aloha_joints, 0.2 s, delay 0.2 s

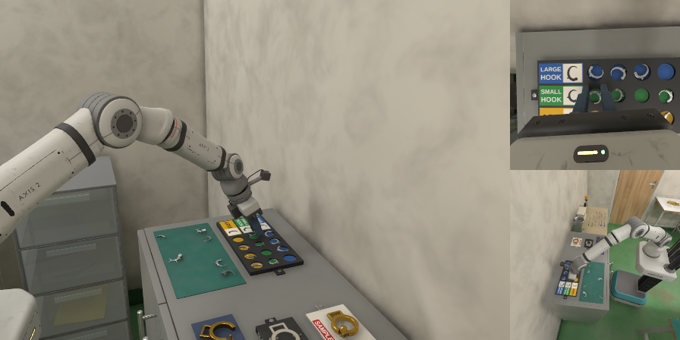R joints -39 57 68 -17 33 -143, 680 453 32, 40 11 -91, 25 -97 -1, 22. Torso joints 565. Base. Camera 449 -590 599, 20 92 -34, 98 -20 2
[-0.677, 1.000, 1.181, -0.293, 0.583, -2.498, 0.20, 0.565, 0.000, 0.000, 0.000]

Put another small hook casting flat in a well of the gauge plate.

[-0.676, 1.017, 1.173, -0.297, 0.576, -2.495, 0.33, 0.565, 0.000, 0.000, 0.000]
